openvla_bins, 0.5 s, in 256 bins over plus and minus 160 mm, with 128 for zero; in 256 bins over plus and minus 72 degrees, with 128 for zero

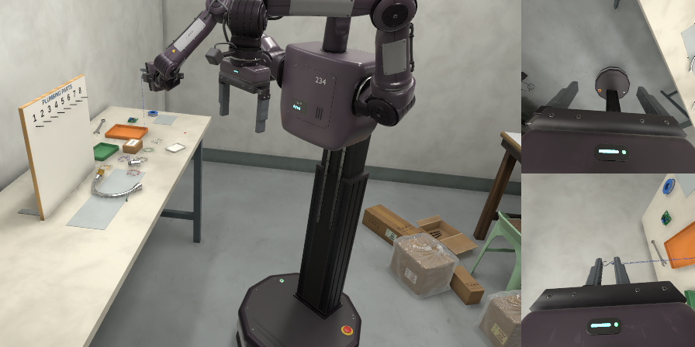R -479 -413 1719, -65 -29 71, 6 90 42, 21. L -42 -122 918, -8 88 47, -68 -39 62, 110. Base. Camera 1594, 8 -88 -47

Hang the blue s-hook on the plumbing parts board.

128 129 126 128 128 129 42 128 130 126 128 128 128 255 170 186 139
